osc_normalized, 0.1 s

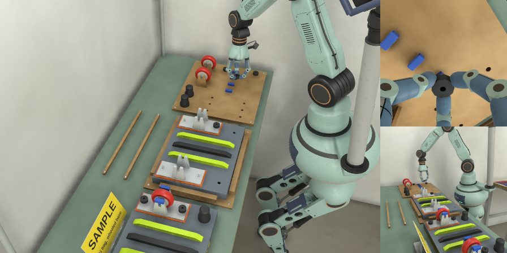R 271 -274 78, -3 13 -99, -9 99 13, 19, tips 0 -18 146, 15 9 146, -15 9 146. Base. Camera 384 1141 1074, 5 -73 -68, -100 -7 1

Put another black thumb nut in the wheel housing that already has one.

[0.101, 0.128, 0.040, 0.000, -0.005, 0.158, 0.94, 0.000, 0.000, 0.000, 0.000, 0.000, 0.000, 0.000, 0.000, 0.000, 0.000, 0.000, 0.000]
